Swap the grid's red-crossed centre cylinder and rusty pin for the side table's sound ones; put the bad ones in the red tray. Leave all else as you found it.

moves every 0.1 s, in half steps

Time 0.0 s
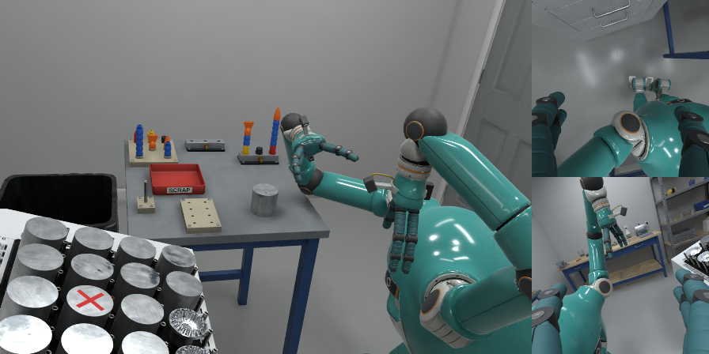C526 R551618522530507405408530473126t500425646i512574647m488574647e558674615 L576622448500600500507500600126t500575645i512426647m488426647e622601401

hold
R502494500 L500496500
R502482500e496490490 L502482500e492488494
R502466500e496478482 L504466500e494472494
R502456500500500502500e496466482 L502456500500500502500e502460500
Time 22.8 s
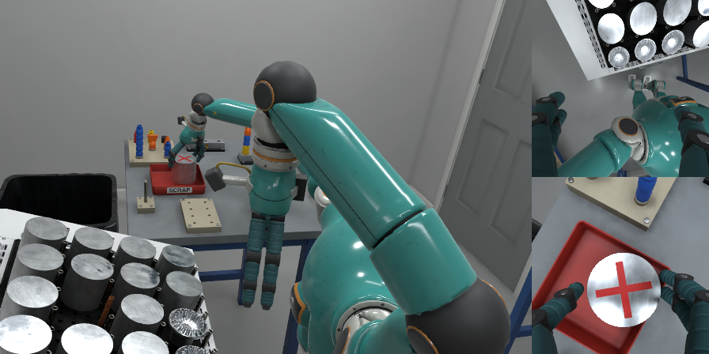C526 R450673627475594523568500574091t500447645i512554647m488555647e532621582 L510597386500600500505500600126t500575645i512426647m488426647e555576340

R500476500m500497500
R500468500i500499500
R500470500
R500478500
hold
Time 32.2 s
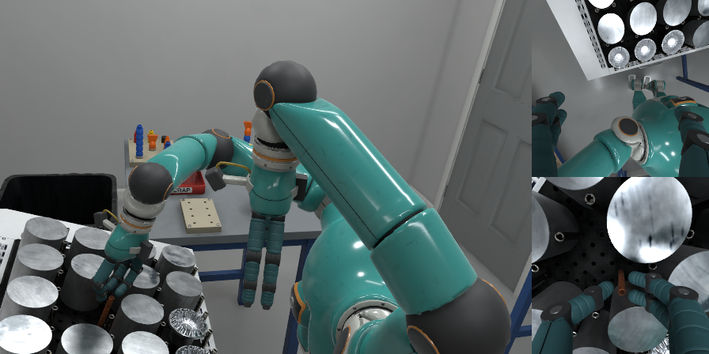C526 R445653429470595491541521589017t500483645i512518646m488518644e483609505 L510597386500600500505500600126t500575645i512426647m488426647e555576340

Rm500502502
Rm500501502
Rm500501502
Rm500501501
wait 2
R496506498
R494510496500502498500
R496512494
R496512496
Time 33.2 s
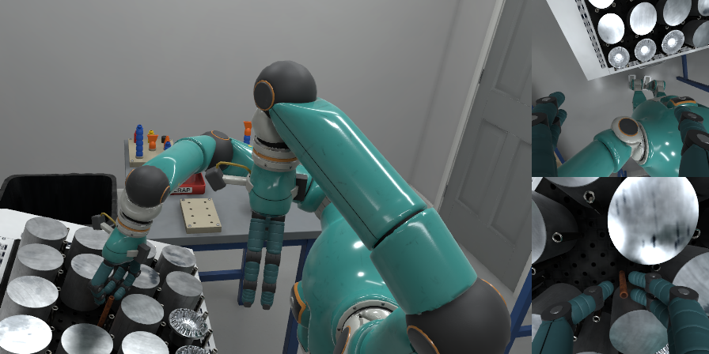C526 R445654429471595492542521589018t500483645i512518646m488519646e483610504 L510597386500600500505500600126t500575645i512426647m488426647e555576340

R496508498
hold
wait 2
Rt500506501m500491498
hold
Rt500507500m500492498
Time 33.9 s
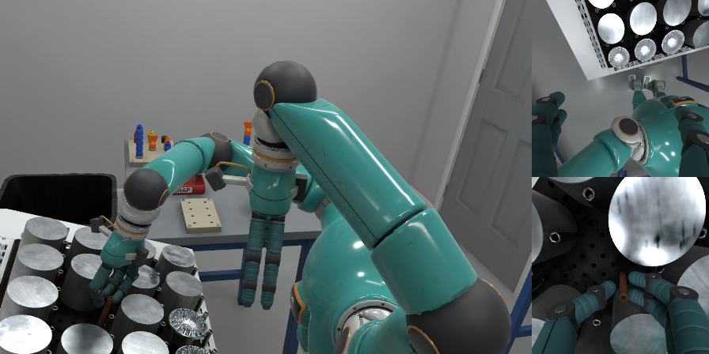C526 R444655428471595492542521588012t500487646i512518646m488514645e483611504 L510597386500600500505500600126t500575645i512426647m488426647e555576340

Rm500492498
Rm500491497
hold
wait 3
R500498500
R502496502t500501500
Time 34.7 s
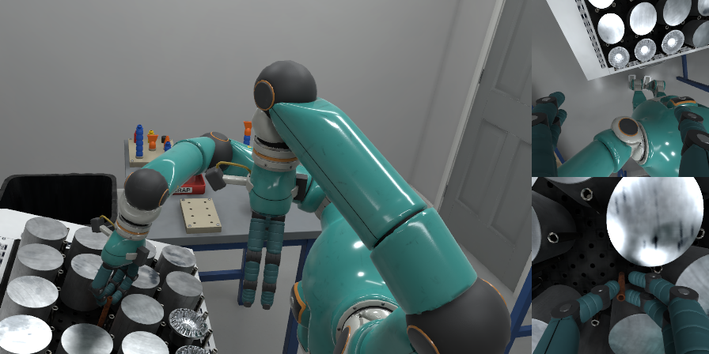C526 R444655429471595492542520589007t500491646i512518646m488511645e483611504 L510597386500600500505500600126t500575645i512426647m488426647e555576340

R504488502
R506480502t500502499
R504484500
R502494500
R500500500502500500500
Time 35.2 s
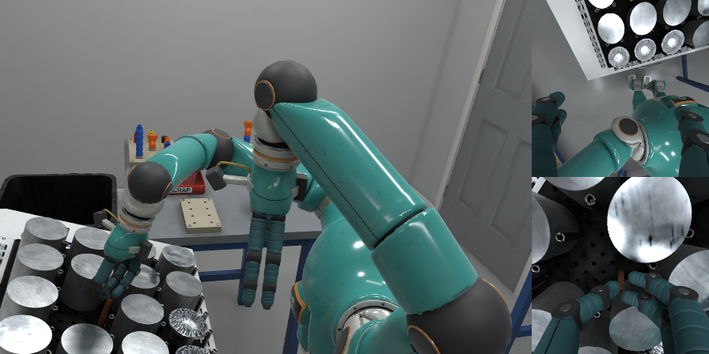C526 R445652429471595492542521588004t500491645i512518646m488507643e483609505 L510597386500600500505500600126t500575645i512426647m488426647e555576340

Rt500499500
Rt500493500m500506500
Rt500495498m500505499
Rt500494499
Rt500495500m500505499
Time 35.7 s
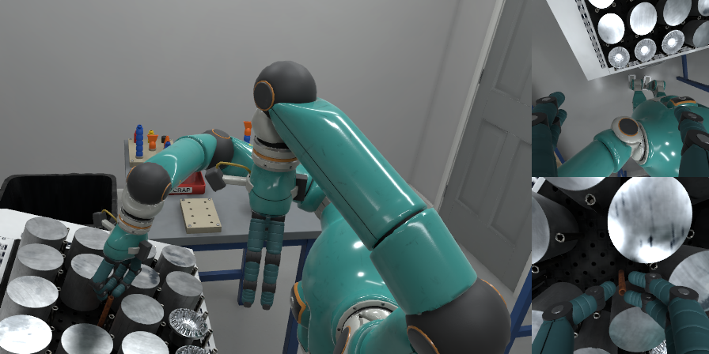C526 R445653429471595492542520589012t500485644i512518646m488512642e483609504 L510597386500600500505500600126t500575645i512426647m488426647e555576340

Rt500497501m500507501
Rm500508502
Rt500500501m500504503
hold
Rm500500502
Rm500501502
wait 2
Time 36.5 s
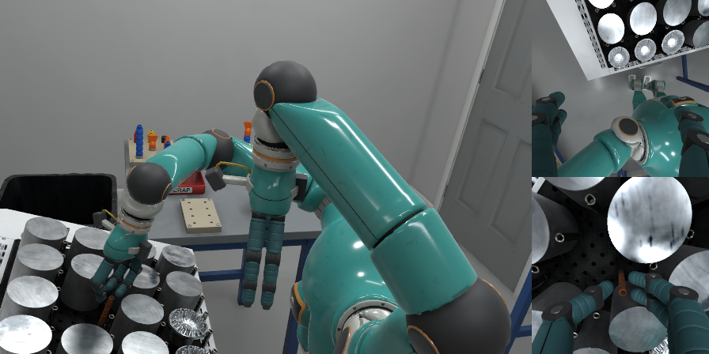C526 R445653429471595492542520589019t500483645i512518646m488520647e483609504 L510597386500600500505500600126t500575645i512426647m488426647e555576340

R498506498
R496512496
R496514496498498500500
R496512496
R498508498
